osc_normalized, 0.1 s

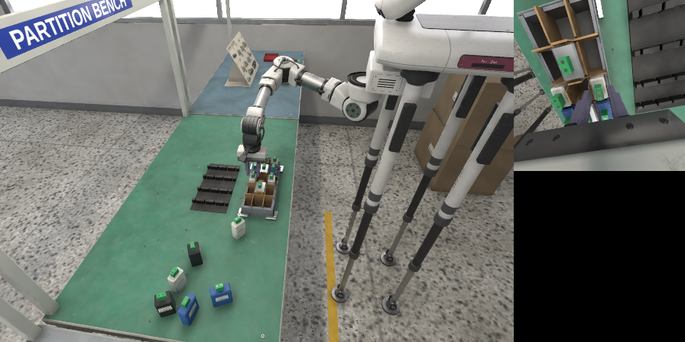R 608 228 97, 1 0 -100, 99 14 1, 31. Base. Camera 320 1067 852, 24 -73 -64, -96 -29 -2

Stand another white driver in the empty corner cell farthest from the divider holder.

[-0.001, 0.049, 0.072, 0.000, 0.001, -0.028, 0.43, 0.000, 0.000, 0.000]
